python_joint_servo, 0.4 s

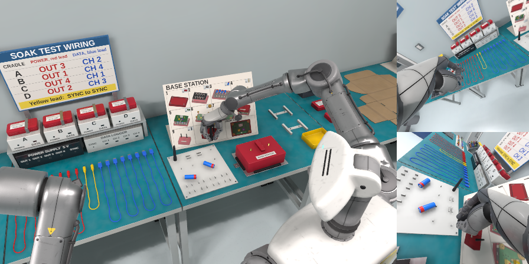R joints 104 49 -116 85 135 -26 -27, 743 -147 83, -1 0 -100, 55 83 -1, 6, tips 16 38 134, 26 58 135, 8 62 136, -11 47 60. L joints 6 92 44 119 97 -100 32, 438 514 388, 0 0 -100, -100 0 0, 0, tips 27 -85 103, 30 -114 134, 6 -44 70, -11 -41 63. Torso joints 625. Base. Camera -113 455 998, 65 -40 -65, -54 -84 -1
right.servo_j([1.813, 0.849, -2.019, 1.479, 2.358, -0.454, -0.468])
right.gripper.move(0.006)
right.move_thumb(0.016, 0.038, 0.134)
right.move_index(0.026, 0.058, 0.135)
right.move_middle(0.008, 0.062, 0.136)
right.move_ring(-0.011, 0.047, 0.060)
left.servo_j([0.098, 1.605, 0.760, 2.084, 1.685, -1.744, 0.566])
left.gripper.move(0.000)
left.move_thumb(0.027, -0.085, 0.103)
left.move_index(0.030, -0.114, 0.134)
left.move_middle(0.006, -0.044, 0.070)
left.move_ring(-0.011, -0.041, 0.063)
torso.move(0.625)
base.move(0.000, 0.000, 0.000)

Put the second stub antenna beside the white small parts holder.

right.servo_j([1.792, 0.806, -2.081, 1.490, 2.321, -0.342, -0.397])
right.gripper.move(0.000)
right.move_thumb(0.011, 0.049, 0.131)
right.move_index(0.025, 0.055, 0.134)
right.move_middle(0.007, 0.054, 0.132)
left.servo_j([0.098, 1.604, 0.762, 2.084, 1.685, -1.746, 0.567])
left.move_index(0.031, -0.119, 0.132)
left.move_middle(0.006, -0.043, 0.070)
left.move_ring(-0.010, -0.040, 0.064)
